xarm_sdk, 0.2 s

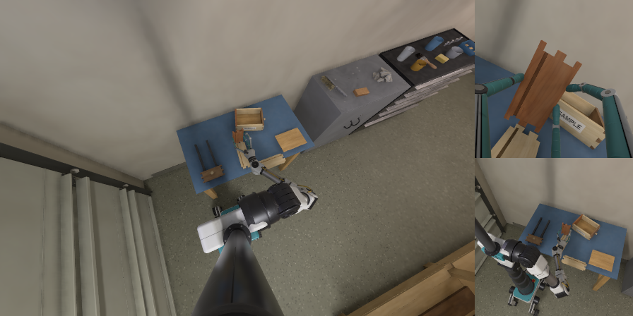R 570 -285 145, 100 -3 -4, -3 -100 -3, 75, tips 0 -72 198, 25 18 197, -22 19 197. Base. Camera 24 -31 1223, 33 -13 -93, -38 -92 0
arm.set_servo_cartesian([570.0, -285.2, 144.9, -141.9, -87.0, -39.7])
arm.set_gripper_position(364)
arm.move_thumb(0.0, -71.8, 197.9)
arm.move_index(24.8, 18.3, 197.4)
arm.move_middle(-21.9, 18.7, 197.2)
base.move(0.0, 0.0, 0.0)

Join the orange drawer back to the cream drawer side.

arm.set_servo_cartesian([575.2, -293.5, 129.6, -243.9, -89.8, 57.1])
arm.set_gripper_position(289)
arm.move_thumb(0.0, -34.5, 197.2)
arm.move_index(31.6, -2.1, 195.4)
arm.move_middle(-26.7, -5.8, 194.2)
base.move(0.1, 0.0, 0.0)
